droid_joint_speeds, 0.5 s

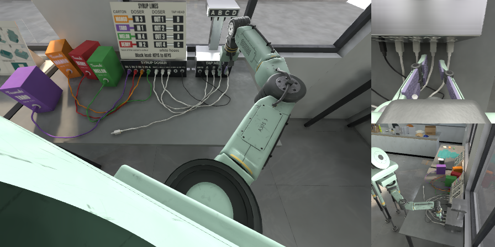R joints 23 96 -87 59 90 -84 13, 929 99 90, 21 8 -97, 40 -92 1, 25. Torso joints 608. Base. Head 24 57. Camera 220 29 544, 50 22 -84, 41 -91 0

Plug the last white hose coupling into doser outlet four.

[0.34, 0.03, 0.06, 0.84, 0.08, 0.00, 0.14, 0.79, 0.000, 0.000, 0.000, 0.000, 0.00, 0.00]
